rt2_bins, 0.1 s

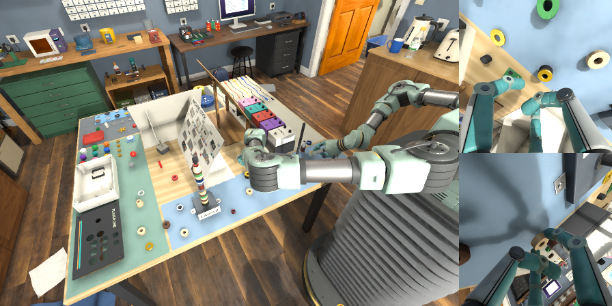R 483 42 37, 60 28 -75, 68 32 66, 36, tips 0 29 102, 24 11 149, -19 11 148. L 543 406 72, 27 -4 -96, -92 29 -27, 30, tips 0 -12 111, 24 -14 141, -24 -14 142. Base. Camera -76 753 857, 66 -27 -70, -42 -90 -5

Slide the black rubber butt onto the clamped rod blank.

0 128 128 128 128 128 128 217 128 128 128 128 128 128 128 128 128 126 129 126 124 116 134 191 128 127 127 128 128 128 128 128 128 128 128 128
